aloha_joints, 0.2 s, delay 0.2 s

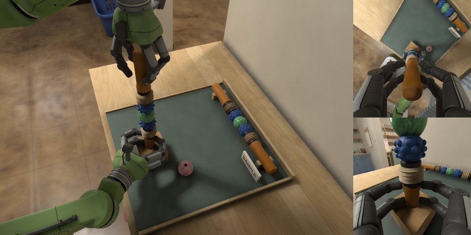R joints -4 6 6 68 101 -46 7, 643 6 88, 70 70 -14, 70 -71 0, 28, tips 18 -22 129, 18 22 129, -18 20 129, -18 -20 129. L joints -20 53 45 19 67 -157 -146, 637 2 341, 0 0 -100, 60 -80 0, 29, tips 18 22 146, 18 -22 147, -18 -22 146, -18 22 146. Torso joints 789. Base. Camera 541 -460 731, 23 61 -76, 94 -35 1
[-0.341, 0.921, 0.783, 0.326, 1.172, -2.733, -2.551, 0.23, 0.018, 0.022, 0.146, 0.018, -0.022, 0.147, -0.018, -0.022, 0.146, -0.018, 0.022, 0.146, -0.076, 0.110, 0.107, 1.187, 1.764, -0.812, 0.116, 0.22, 0.018, -0.022, 0.129, 0.018, 0.022, 0.129, -0.018, 0.020, 0.129, -0.018, -0.020, 0.129, 0.789, 0.000, 0.000, 0.000]

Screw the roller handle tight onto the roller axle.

[-0.343, 0.939, 0.858, 0.181, 1.058, -2.601, -1.785, 0.22, 0.018, 0.023, 0.147, 0.018, -0.022, 0.147, -0.018, -0.021, 0.146, -0.018, 0.022, 0.146, -0.076, 0.105, 0.112, 1.193, 1.757, -0.811, 0.124, 0.11, 0.018, -0.015, 0.126, 0.018, 0.007, 0.122, -0.018, 0.009, 0.124, -0.018, -0.007, 0.122, 0.787, 0.000, 0.000, 0.000]
